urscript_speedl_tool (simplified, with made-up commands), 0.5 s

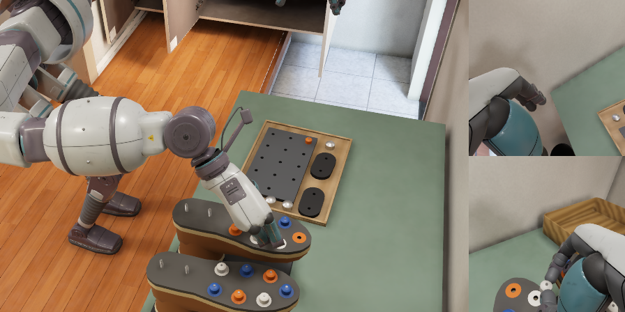R 68 847 683, 40 91 14, 34 -1 -94, 3, tips 24 41 133, 27 72 135, 9 56 78. L 186 706 1304, 0 100 0, -97 0 26, 119, tips 22 14 152, 30 -130 154, 6 -130 154. Base. Camera 1052, 0 69 73, 100 0 0

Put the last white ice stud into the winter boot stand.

right: speedl(in_tool([-0.001, 0.002, 0.008, 0.00, -0.01, 0.01]), a=5)
right: rq_move(255)
right: set_thumb([0.000, 0.000, 0.000])
right: set_index([0.000, 0.000, 0.000])
right: set_middle([0.000, 0.000, 0.000])
left: speedl(in_tool([0.000, 0.000, 0.000, 0.00, 0.00, 0.00]), a=5)
left: rq_move(0)
left: set_thumb([0.000, 0.000, 0.000])
left: set_index([0.000, 0.000, 0.000])
left: set_middle([0.000, 0.000, 0.000])
set_base([0.000, 0.000, 0.000])
